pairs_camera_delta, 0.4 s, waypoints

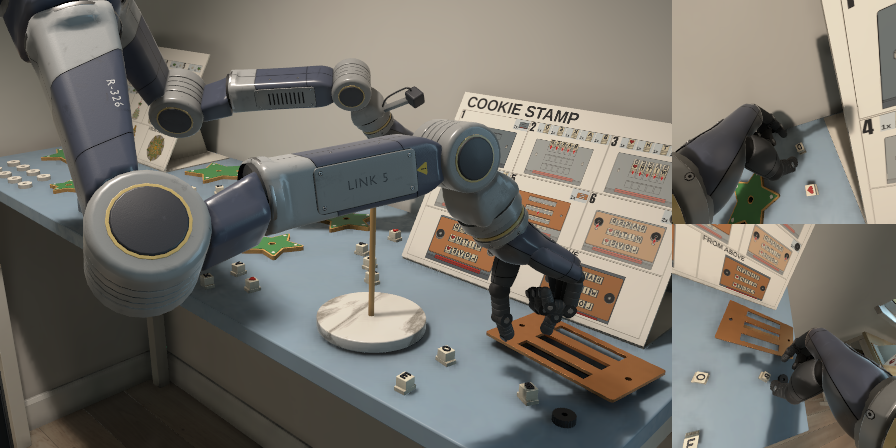R 214 113 799, -1 94 34, 96 -9 28, 20, tips 15 22 124, 15 72 126, 6 44 74, -10 40 66, -22 39 60. L 142 -66 1321, 19 96 20, -58 28 -77, 21, tips 15 -22 124, 16 -72 125, 6 -43 74, -10 -40 66, -22 -39 60. Base. Camera 473, 0 -94 -34

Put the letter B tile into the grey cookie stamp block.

R: position x=+9 y=+54 z=+16 rotation rx=+0.1 ry=+0.2 rz=-0.5 grip=+1 index index_x=+0 index_y=+0 index_z=+0 middle middle_x=+0 middle_y=+0 middle_z=+0 little little_x=+1 little_y=+0 little_z=+0 | L: position x=+18 y=+41 z=+20 rotation rx=-0.5 ry=+0.5 rz=-1.3 grip=+1 thumb thumb_x=+0 thumb_y=+1 thumb_z=+0 index index_x=+0 index_y=+0 index_z=+0 middle middle_x=+0 middle_y=+0 middle_z=+0 little little_x=+0 little_y=+0 little_z=+0 | base forward=+0 left=+0 turn_left=+0.0
